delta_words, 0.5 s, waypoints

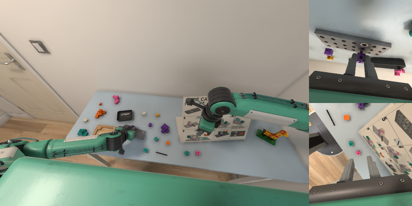R 213 482 238, 0 100 1, 44 0 90, 32. L -146 673 346, 23 68 69, -95 1 30, 19. Base. Head 6 50. Camera 1487, 0 77 64, 100 0 0

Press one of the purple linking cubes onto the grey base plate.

R right 0 tipaway 0 L down 4 near 1 tipaway 0 close 19 B500500500
